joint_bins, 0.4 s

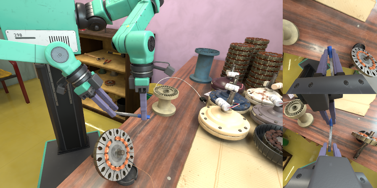R joints 84 12 -103 107 62 -44 46, 404 197 102, 14 58 -80, 87 -46 -18, 20. L joints -42 123 24 121 93 -57 -66, 449 291 95, 11 6 -99, 89 -45 7, 14. Torso joints 686. Camera 840 109 402, -81 35 -47, 37 93 5

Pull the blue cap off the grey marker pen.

128 128 128 128 128 128 128 0 128 127 127 127 128 128 126 0 128
